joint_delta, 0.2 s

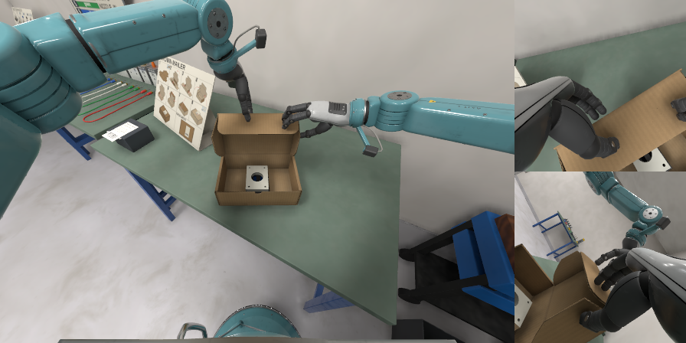R joints 108 51 -108 94 -1 30 69, 574 -104 1019, 38 55 -74, -2 81 59, 47, tips 15 16 125, 22 77 125, 5 78 125. L joints 115 13 -95 64 96 -75 58, 612 27 1044, -31 -24 -92, -95 -1 32, 41, tips 15 -20 124, 21 -76 125, 4 -78 125. Torso joints 250. Base. Head 0 49. Camera 170 0 1301, 66 0 -75, 0 -100 0

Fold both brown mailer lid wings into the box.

R498497499498500499500497t501503499m500499500 L524524509467532484446504t500504500i500498500m500501500 B500500500
